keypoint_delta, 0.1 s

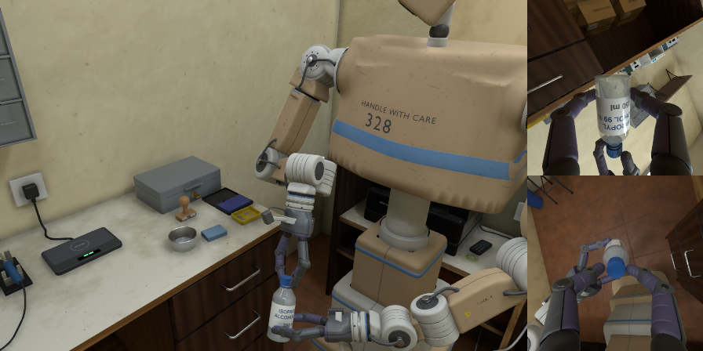R 52 555 633, -16 88 -45, -45 34 83, 30, tips 0 -23 146, 0 24 146. L 36 643 586, -96 18 20, -26 -45 -86, 41, tips 0 26 145, 0 -31 146. Camera 1431, 0 44 90, 100 0 0

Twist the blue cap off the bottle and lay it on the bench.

R500500500497503507504497493t500505500i500496500 L500500500504506512496493487t500462480i500558464
